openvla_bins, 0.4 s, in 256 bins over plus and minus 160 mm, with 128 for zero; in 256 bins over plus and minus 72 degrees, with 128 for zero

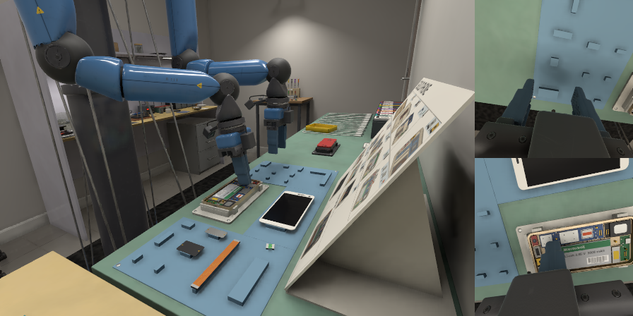R 18 54 640, 22 96 19, -50 28 -82, 0. L 125 -35 799, 4 95 30, -50 28 -82, 59. Base. Camera 282, -4 -95 -30

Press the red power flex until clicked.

128 135 130 128 128 128 1 128 128 128 128 128 128 161 128 128 128
